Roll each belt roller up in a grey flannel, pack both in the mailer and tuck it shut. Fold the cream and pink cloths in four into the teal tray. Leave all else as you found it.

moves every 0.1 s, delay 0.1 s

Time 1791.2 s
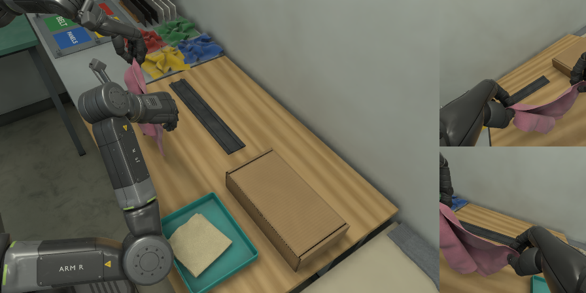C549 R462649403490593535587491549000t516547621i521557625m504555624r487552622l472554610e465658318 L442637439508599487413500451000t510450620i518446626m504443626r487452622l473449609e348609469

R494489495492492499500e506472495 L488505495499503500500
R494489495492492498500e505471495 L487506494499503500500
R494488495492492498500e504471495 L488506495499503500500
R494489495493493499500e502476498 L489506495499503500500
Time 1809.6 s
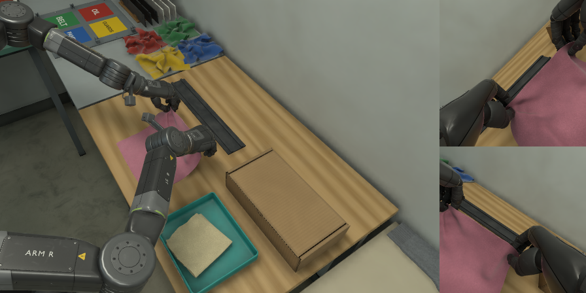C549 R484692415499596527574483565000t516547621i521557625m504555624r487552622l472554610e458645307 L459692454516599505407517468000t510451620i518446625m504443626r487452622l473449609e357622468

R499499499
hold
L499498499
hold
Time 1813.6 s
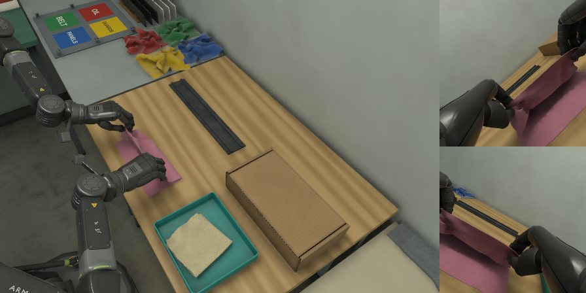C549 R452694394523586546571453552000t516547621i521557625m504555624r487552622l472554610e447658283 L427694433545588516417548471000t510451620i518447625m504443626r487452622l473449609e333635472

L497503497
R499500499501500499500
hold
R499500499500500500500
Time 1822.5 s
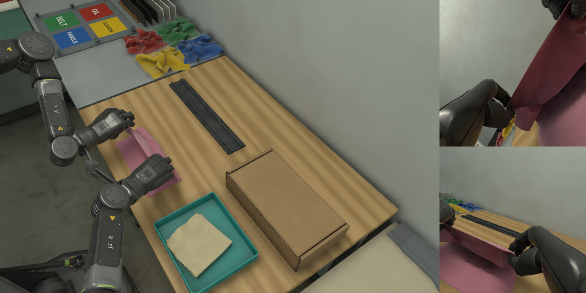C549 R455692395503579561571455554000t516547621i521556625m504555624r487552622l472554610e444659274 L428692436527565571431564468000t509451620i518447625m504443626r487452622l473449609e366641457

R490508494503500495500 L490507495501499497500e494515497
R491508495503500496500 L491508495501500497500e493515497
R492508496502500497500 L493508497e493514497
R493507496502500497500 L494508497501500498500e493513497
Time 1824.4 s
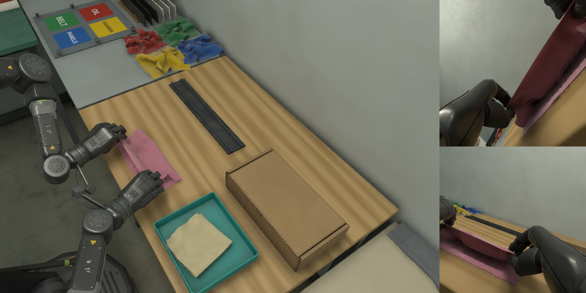C549 R449701391511573567566444550000t516547621i521556625m504555624r487552622l472554610e433668269 L422701432531561573435569469000t509451620i518447625m504443626r487452622l473449609e359654453

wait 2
R502495502499501501500 L502496502499500500500
R505491504498501502500 L505492503498501501500e494498505
R508487506497501503500 L508488506497501503500e490499507
R510485507496501504500 L509486507497501504500e489499508
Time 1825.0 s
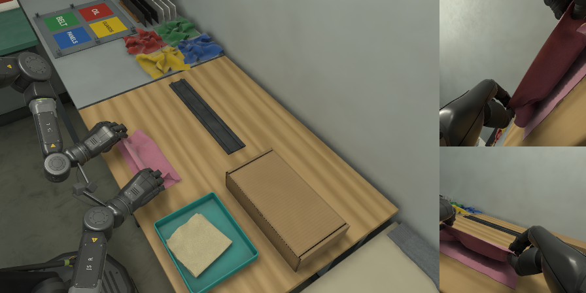C549 R450699392510575566567446551000t516547621i521556625m504555624r487552622l472554610e436666271 L423699433530563572434568469000t509451620i518447625m504443626r487452622l473449609e357654455

R511484509495500505500 L511485508497501504500e490497508
R511483509495500505500 L512484508497501504500
R512484508495501505500 L512485508497501504500
R511486508495501505500 L512486508497501504500
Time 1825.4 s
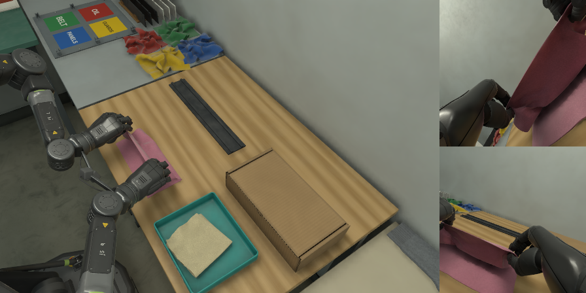C549 R455693395506580560571455553000t516547621i521556625m504555624r487552622l472554610e444659275 L428693436527568569429562466000t509451620i518447625m504443626r487452622l473449609e355651458

R511487508495500505500 L511488508497501504500
R511489508496500505500 L511489507497500504500
R511489507496500505500 L511490507498500505500
R511490507496500505500 L510491506498500505500
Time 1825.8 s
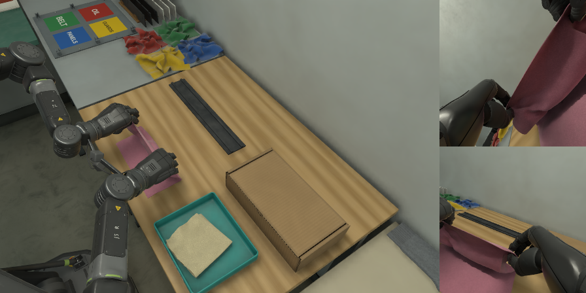C549 R460689399500584555575464556000t516547621i521557625m504555624r487552622l472554610e450653280 L433689439522572565425556464000t509451620i518447625m504443626r487452622l473449609e356647459

R511490508496500505500e513483511 L510491507497500505500
R510492508496500505500e512484511 L511492508497500505500
R511493507497500504500e510486511 L511493508497500506500
R511496507497500504500 L511495507497500506500
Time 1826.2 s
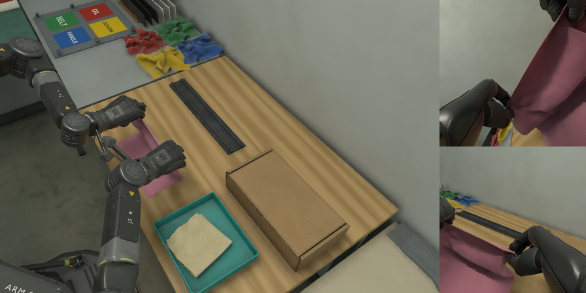C549 R465686402493586550577473558000t516547621i521557625m504555624r487552622l472554610e455647285 L438686443516576563421548462000t509451620i518447625m504443626r487452622l473449609e358643460

R512497508498500503500 L512498508497500505500
R512500508498500503500 L514500509497500505500e507492499
R513502509498500502500 L516502510497500506500
R514503509498500502500 L516503511497501507500
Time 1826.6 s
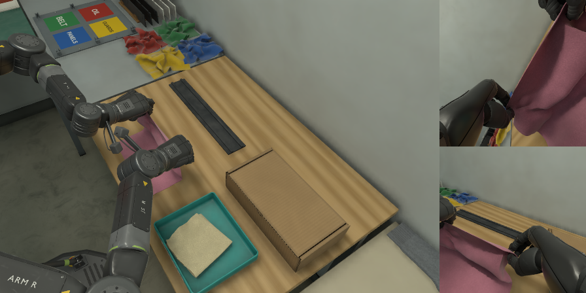C549 R470686405489588547578478558000t516547621i521557625m504555624r487552622l472554610e457644289 L444686446510580559417540460000t509451620i518447625m504443626r487452622l473449609e361640460

R513504509498500502500 L515505511497501507500
R511504507499500502500 L513504509498500506500
R508503506499500501500 L510503506498500504500
R505501503 L506501504499500502500
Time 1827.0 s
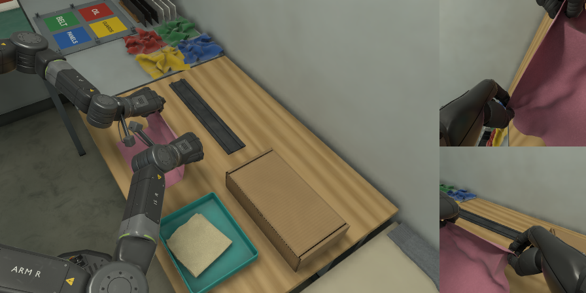C549 R475688409486588545579482559000t516547621i521557625m504555624r487552622l472554610e458643294 L450689450502583556414530459000t509450620i518447625m504443626r487452622l473449609e364639458

R500499500 L500500501500500500500
R495498497 L495498497501500498500
R490497494501500499500 L490497494502500496500
R487496492502500498500 L487496492502500494500
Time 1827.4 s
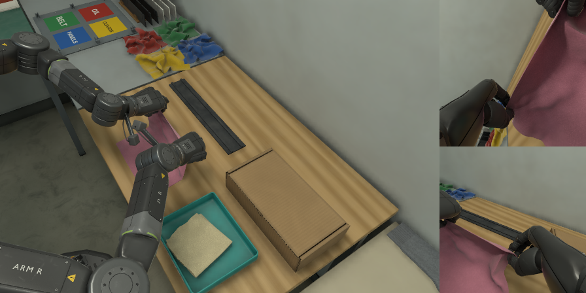C549 R475688409486588545579482559000t516547621i521557625m504555624r487552622l472554610e458643293 L450689450503583556414530459000t509450620i518447625m504443626r487452622l473449609e363640459

R486496491502500498500 L485496491503500494500e493502504
R485496491502500498500 L484496491503500493500e494502503
R485496491502500497500 L485497492503500493500
R486498491502500497500 L486498492503500494500
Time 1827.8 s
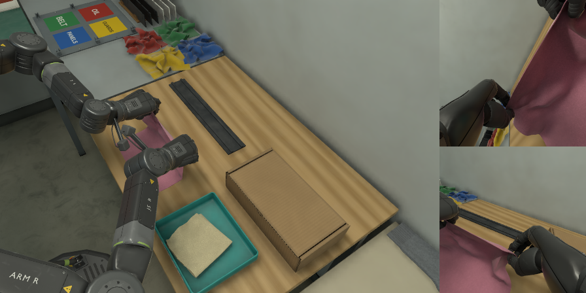C549 R470686405489587547578478558000t516547621i521557625m504555624r487552622l472554610e456646288 L444687446511580559417540461000t509451620i518447625m504443626r487452622l473449609e360641460

R487500492502500497500 L488500493503500495500
R489502493502500497500 L489502493503499495500
R490505494503500496500 L490506494502499495500
R490507494504500495500e492510491 L490508494502500496500
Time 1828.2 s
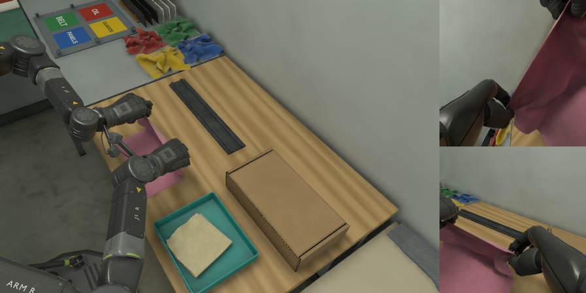C549 R465687402494586550577472558000t516547621i521557625m504555624r487552622l472554610e453650284 L440688444516576563421548462000t509451620i518447625m504443626r487452622l473449609e358645460

R490509494504500495500 L491509495502500496500
R490510494504500495500 L491510495502500496500
R491511494504500495500 L491511495502500496500
R491510494504500495500 L491510495502500496500
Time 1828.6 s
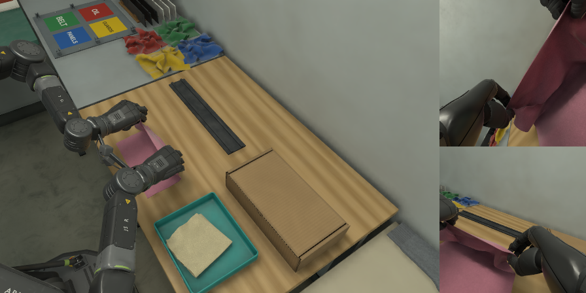C549 R462691400500584555575464556000t516547621i521557625m504555624r487552622l472554610e449655280 L437692442521573565423553464000t509451620i518447625m504443626r487452622l473449609e356648459

R490509494504500495500 L490510494502500496500e499507497
R489509494504500495500 L490509494502500495500
R489510493504500495500 L490509494502500495500
R489511493503500495500 L490510494502499496500
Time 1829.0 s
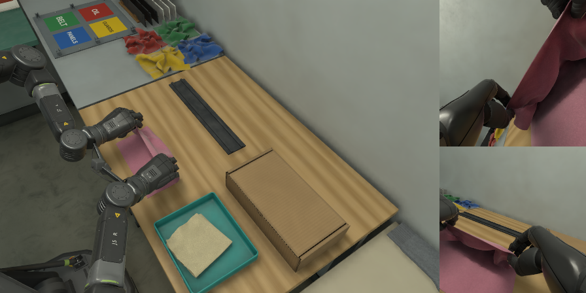C549 R458695397506580559572455554000t516547621i521557625m504555624r487552622l472554610e443661276 L433696439525570567427559466000t509451620i518447625m504443626r487452622l473449609e355652457

R489510494503500495500 L491509494502499497500
R490510495503500496500 L491508495502500497500
R493508495503500497500 L493506496501500497500
R494505497502500498500e493505496 L494505497501500498500
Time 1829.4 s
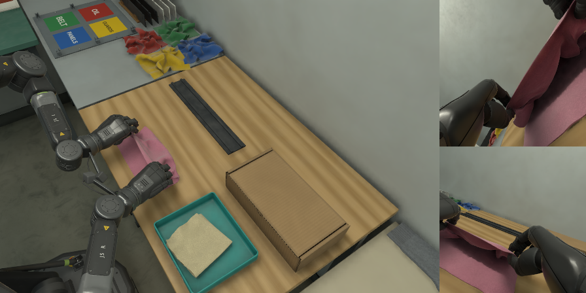C549 R454700395510577563569449552000t516547621i521557625m504555624r487552622l472554610e437667273 L430700437528567569430563467000t509451620i518447625m504443626r487452622l473449609e354655455

R496502498e498501499
L499500500500500499500
hold
hold
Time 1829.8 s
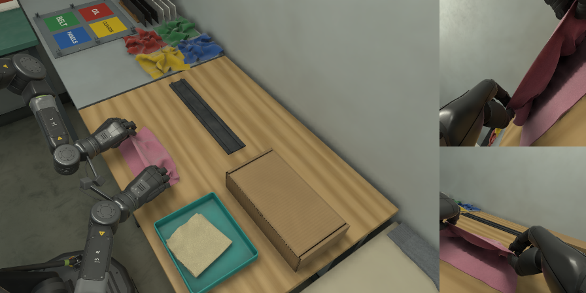C549 R453701394511576564568447551000t516547621i521557625m504555624r487552622l472554610e436667273 L429701436529566569431565467000t509451620i518447625m504443626r487452622l473449609e354656455

hold
Lt509482491i502515493m500510495r500499500l499499500
R500499500 L499499500t508493497i502508496m500506497r500496500l499496500
Lt506511503i502496500m500498499r500490500l499491500
Lt506512504i501496500m501500499r500493500l500493500
L498499500t507520505i501489501m501494499r500490500l500491500
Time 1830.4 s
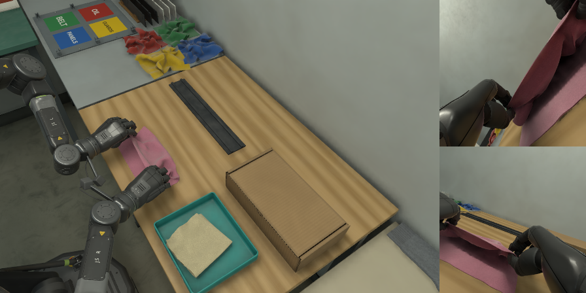C549 R453701394511576564568447551000t516547621i521557625m504555624r487552622l472554610e436667273 L429701436529566569431565467000t510454621i520446625m504442626r487445622l472443609e354656455

L498499499t505512503i501494501m500498500r500496500l500496500
L498499499500500501500t501510500i501492500m500493500r500492500l500492500
Lt499501500i500499500m500499500r500497500l500497500
L497499498t499504500i500495500m500494500r500493500l500493500
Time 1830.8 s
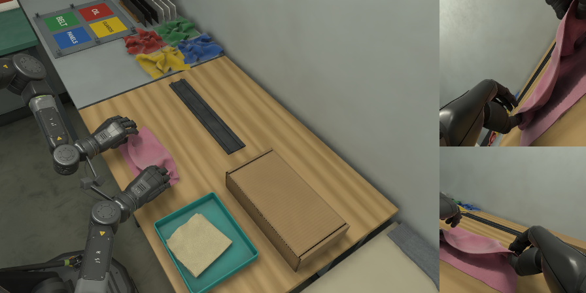C549 R453701394511576564568447551000t516547621i521556625m504555624r487552622l472554610e436667273 L428701436529567569430564467019t516471625i521437625m504437625r487437622l472435609e354656455

L494500497500501499500t499501500i500498500m500498500r500497500l500497500
L491501496499501499500t500503500i500496500m500496500r500496500l500496500
L489501495498501499500e496500502
L487501493498502499500e496500502
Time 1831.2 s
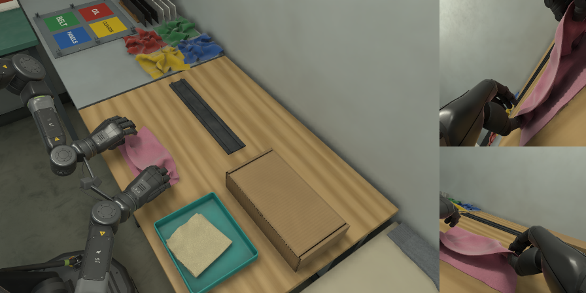C549 R453701394511576564568447551000t516547621i521556625m504555624r487552622l472554610e436667273 L426702435530567568431564467025t515473625i521433625m504433625r487433622l472431609e352657455

L487500493498502499500t500501500i500499500m500499500r500499500l500499500
L486500494498502499500
L486500495498502499500t500501500m500499500l500499500e487504503
L487499496497503499500e485502505
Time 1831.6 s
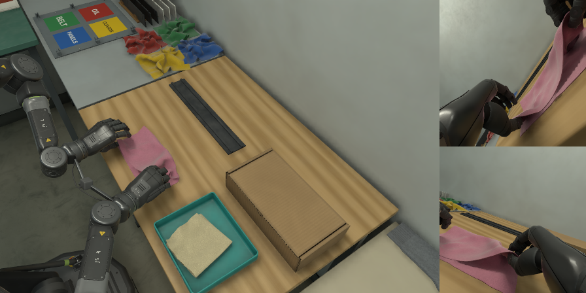C549 R453701394511576564568447551000t516547621i521557625m504555624r487552622l472554610e436667273 L420702432533568565431564468027t515474625i521432626m504432625r487431622l472429609e349657457

L487497498496504500500
L486494500495506500500
L485493502494508499500
L484492504493509500500
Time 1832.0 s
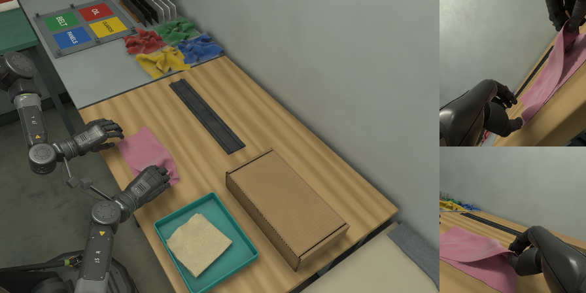C549 R453701394511576564568447551000t516547621i521557625m504555624r487552622l472554610e436667273 L415701431538572558429563469028t515475625i521432626m504431625r487431622l472429609e341654461

L484491505493509500500t500501500i500499500m500499500r500499500l500499500
L486491507493510500500
L488491507493510501500
L489490509493510502500
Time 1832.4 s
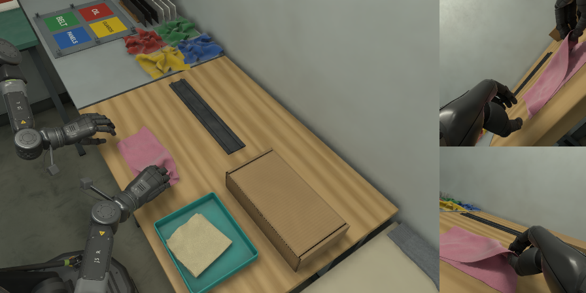C549 R453701394511576564568447551000t516547621i521557625m504555624r487552622l472554610e436667273 L409698433545577545425560473029t515475625i521431626m504430625r487430622l472428609e329645469

L490489510493510502500e468469514
L490488512493511502500e464465513
L490487514492513502500
L489487515492513503500
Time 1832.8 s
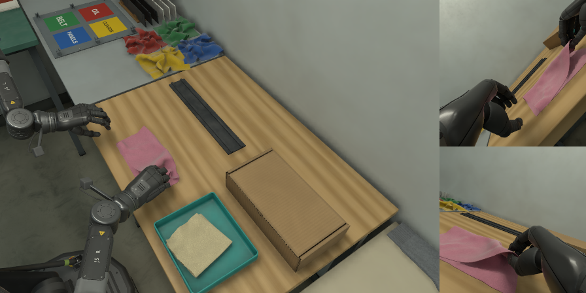C549 R453701394511576564568447551000t516547621i521557625m504555624r487552622l472554610e436667273 L405694437548583529419555479030t515475625i521431626m504430625r487430622l472428609e314632473

L490487515492512503500
L491488513493512503500
L493489512494511503500
L494491510495508503500
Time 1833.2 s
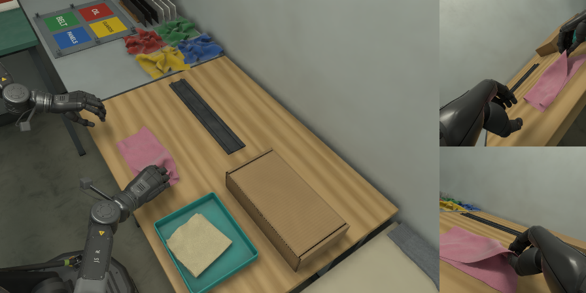C549 R453701394511576564568447551000t516547621i521557625m504555624r487552622l472554610e436667273 L401689442548587512414549488030t515475625i521431626m504430625r487430622l472428609e298621472

L496493507496506502500
hold
L500498501499501500500
hold
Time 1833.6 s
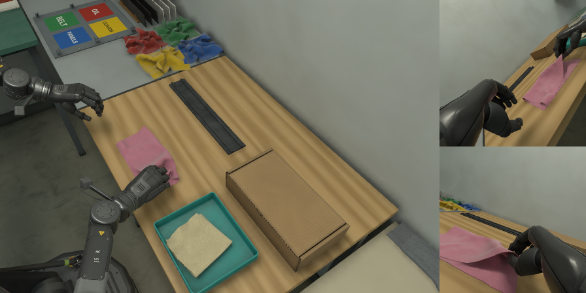C549 R453701394512576564568447551000t516547621i521557625m504555624r487552622l472554610e436667273 L399687444547588504412547492030t515475625i521431626m504430625r487430622l472428609e293619471

hold
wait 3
L501500498
L502500498
hold
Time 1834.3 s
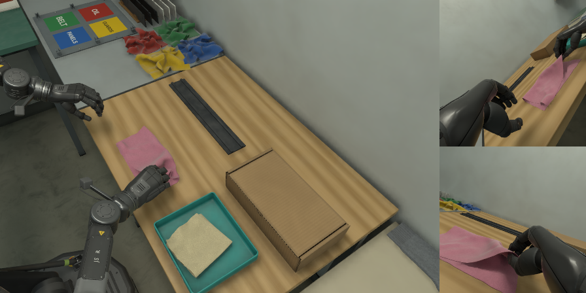C549 R453701394512576564568447551000t516547621i521557625m504555624r487552622l472554610e436667273 L400687444547588504412547492030t515475625i521431626m504430625r487430622l472428609e294619471

hold
hold
R502497501498501499500
R503495502496503499500
R504493503493504499500
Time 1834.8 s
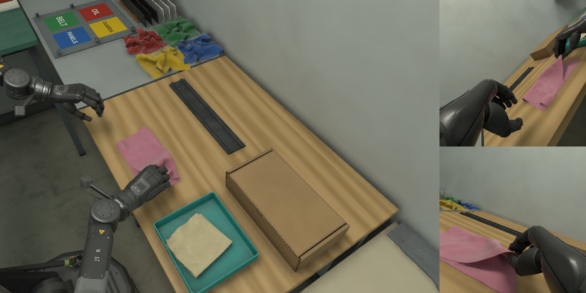C549 R454700395513578561568448551000t516547621i521557625m504555624r487552622l472554610e437666274 L400687444547588504412547492030t515475625i521431626m504430625r487430622l472428609e294619471

R506492504492505499500
R507491505490505498500
R507491504489506498500
R507490505489506498500
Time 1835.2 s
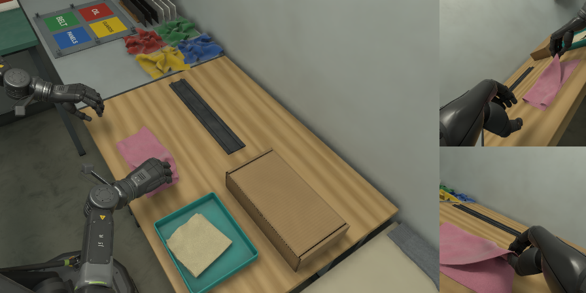C549 R457697396520585549571453552000t516547621i521557625m504555624r487552622l472554610e442664281 L400687444547588504412547492030t515475625i521431626m504430625r487430622l472428609e294619471

R506491504489506498500
R505492504489506497500
R504493503490506497500
R504495503490507496500
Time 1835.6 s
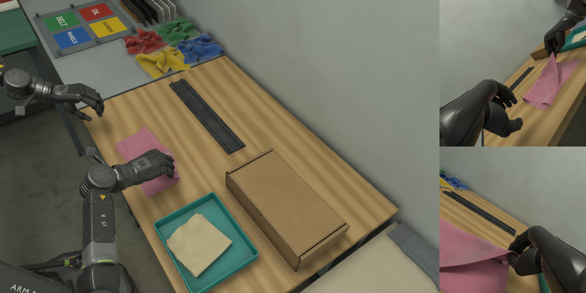C549 R459694398526590534574459553000t516547621i521557625m504555624r487552622l472554610e445664290 L400687444547588504412547492030t515475625i521431626m504430625r487430622l472428609e294619471

R504496503490507496500e504499525
R504496503490507495500e504498525
R503497502491506496500
R502498502492505497500
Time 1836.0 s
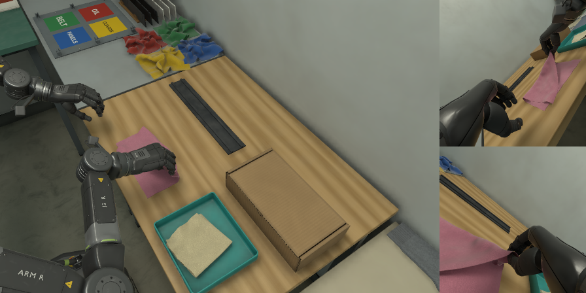C549 R461693398535592518577461551000t516547621i521557625m504555624r487552622l472554610e446663300 L400687444547588504412547492030t515475625i521431626m504430625r487430622l472428609e294619471

R502498501494504497500 L500499499
R500500498
R497503496501501498500
R494506494502500497500
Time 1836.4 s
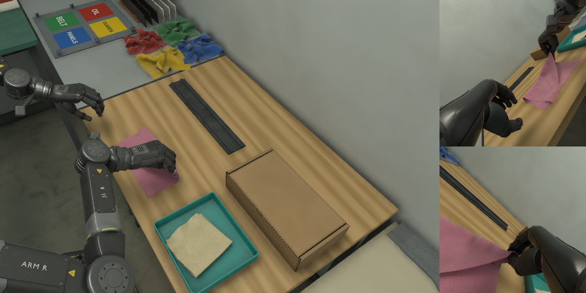C549 R461693398538592512577461550000t516547621i521557625m504555624r487552622l472554610e445664303 L400687444547588504412547492030t515475625i521431626m504430625r487430622l472428609e294619471

R492508494503500496500
R490509493504500495500
R489511492504500494500
R490511492504500494500
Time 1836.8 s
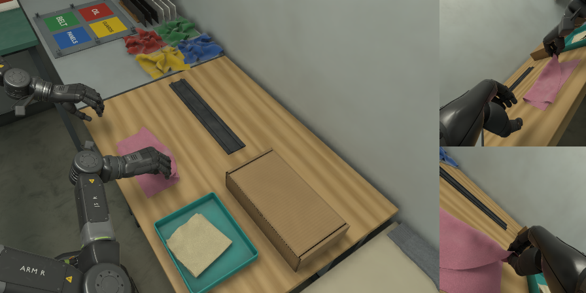C549 R457697396545588516574453548000t516547621i521557625m504555624r487552622l472554610e442668300 L400687444547588504412547492030t515475625i521431626m504430625r487430622l472428609e294619471

R491510493503500495500
R493508494502500496500
R495506495502500497500
R497503497
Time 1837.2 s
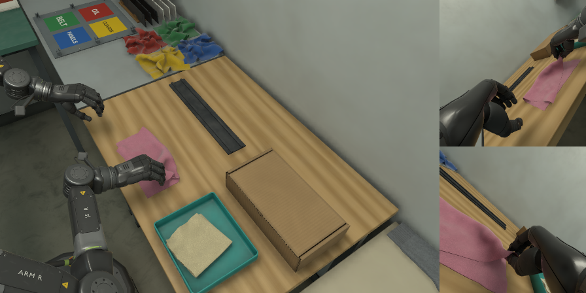C549 R454701394550584520571447546000t516547621i521557625m504555624r487552622l472554610e440670298 L400687444547588504412547492030t515475625i521431626m504430625r487430622l472428609e294619471

hold
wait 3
R501499499
R502499498
hold
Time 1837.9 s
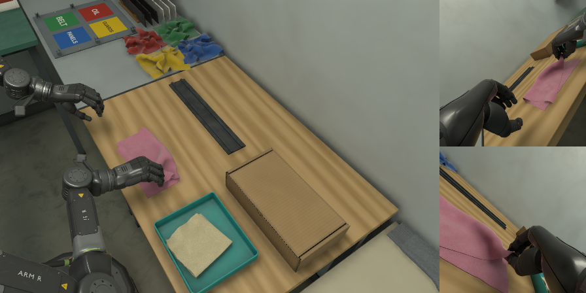C549 R454701393550584520571447546000t516547621i521557625m504555624r487552622l472554610e439670297 L400687444547588504412547492030t515475625i521431626m504430625r487430622l472428609e294619471

hold
hold
R499501499501500500500
R498502498501500499500e501499499
R496503497502499499500
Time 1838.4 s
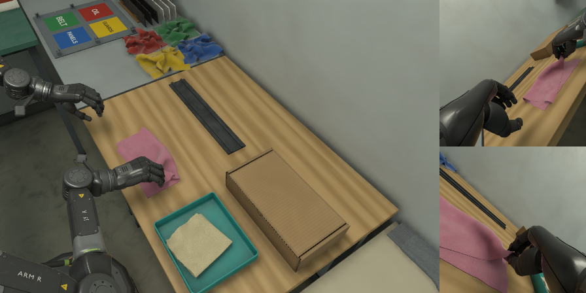C549 R454701393550584521571446546000t516547621i521557625m504555624r487552622l472554610e439670297 L400687444547588504412547492030t515475625i521431626m504430625r487430622l472428609e294619471

R496503497502499499500
R494503496502499499500
R494503496502499498500
R494503497503499498500
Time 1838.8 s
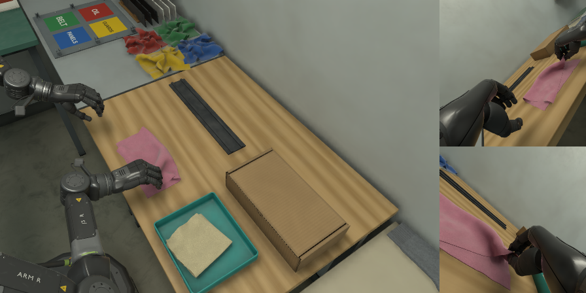C549 R451703392552582523569444545000t516547621i521557625m504555624r487552622l472554610e438671295 L400687444547588504412547492030t515475625i521431626m504430625r487430622l472428609e294619471

R495504497503499499500
R495503497503499499500
R495502496503499498500
R495502496503499498500
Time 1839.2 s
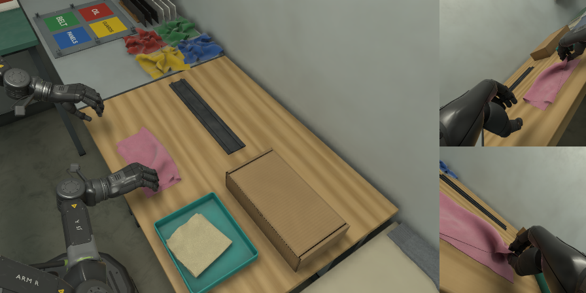C549 R449704392553580528567440544000t516547621i521557625m504555624r487552622l472554610e437672294 L400687444547588504412547492030t515475625i521431626m504430625r487430622l472428609e294619471

R495502496503499498500
R496501497504499498500
R496501497504499498500
R496501497503499499500
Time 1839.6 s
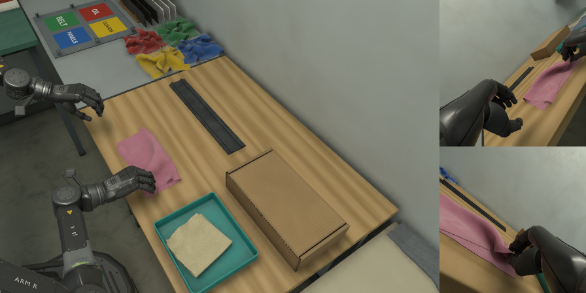C549 R447705391555577532565436542000t516547621i521557625m504555624r487552622l472554610e436673292 L400687444547588504412547492030t515475625i521431626m504430625r487430622l472428609e294619471

R496502497503498499500
R497501498
R498501498502499499500
hold
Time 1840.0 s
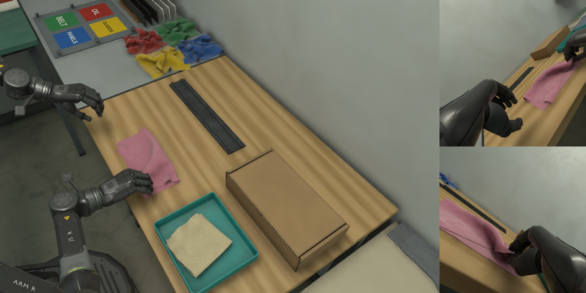C549 R445705390556575536563434541000t516547621i521557625m504555624r487552622l472554610e435674290 L400687444547588504412547492030t515475625i521431626m504430625r487430622l472428609e294619471

hold
hold
hold
R501499499 L507502495500501500500
R502499498499500501500 L515504491500502501500m500501500l500501500
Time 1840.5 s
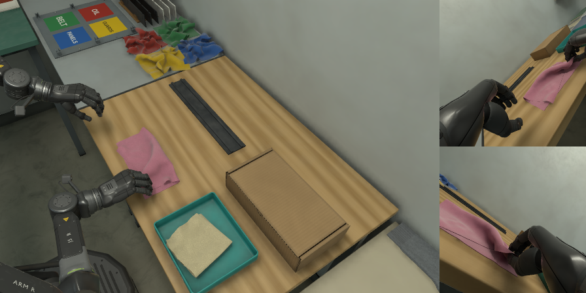C549 R445705390556574537562433541000t516547621i521557625m504555624r487552622l472554610e435674290 L400687444547588504412547492030t515475625i521431626m504430625r487430622l472428609e295619471

L522506488500502501500
R503500498499500502500 L526507486500502501500i500501500r500501500e536506508
R503501497498500502500 L528509483500503501500
R503500497498500503500 L528509483500503502500t500499500
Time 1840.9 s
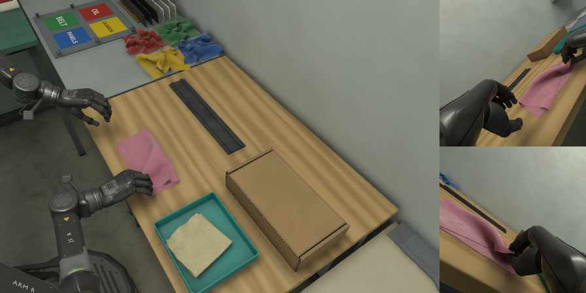C549 R446705389554576536564435542000t516547621i521557625m504555624r487552622l472554610e435673289 L409690439546589502411546495029t515475625i521431626m504431625r487431622l472429609e309622475

R502500497 L525510484500503502500
R502500498499500502500 L522508486500502501500
R501500498498500502500e504497501 L518509487500502501500
R501500499498500502500 L516509489500502501500
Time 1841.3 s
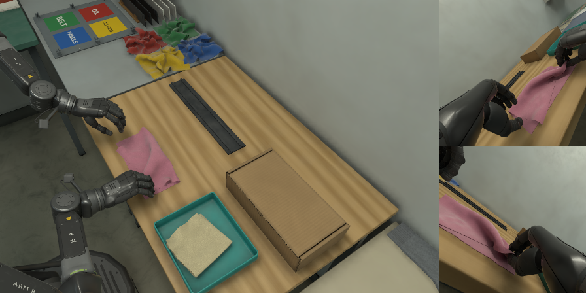C549 R447706388552579534566438543000t516547621i521557625m504555624r487552622l472554610e436672289 L419695433544590500410544498028t515474625i521432626m504431625r487431622l472429609e322626475

R501500499499500503500 L514510490501502501500
R501501498499500503500 L513510490501501501500e522504498
R501501498498500503500 L511510490500501502500
R502501498 L510508492
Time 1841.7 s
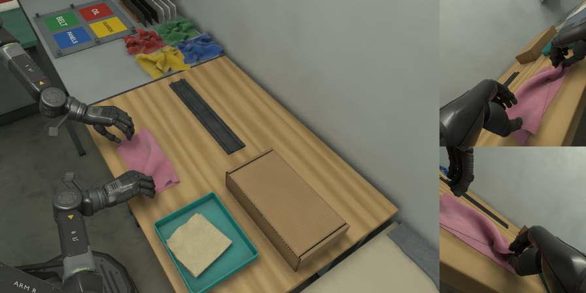C549 R447707388549581532568442545000t516547621i521557625m504555624r487552622l472554610e437671289 L425699429542591500409542501028t515474625i521432626m504431625r487431622l472429609e331628474

R502500499499500501500 L508507494500501501500
R501500499499500501500 L505505495
L503502497
hold
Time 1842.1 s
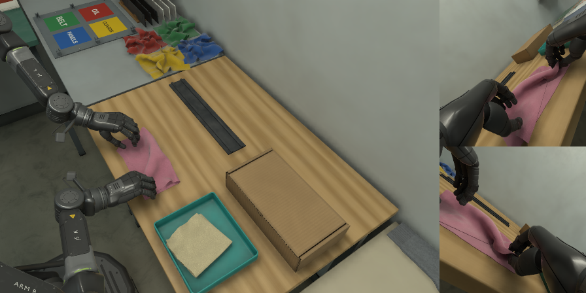C549 R448707388547583530569444546000t516547621i521557625m504555624r487552622l472554610e438671289 L428702427541591499409541501028t515474625i521432626m504431625r487431622l472429609e335630473

hold
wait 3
R499499500 L499499499
hold
hold
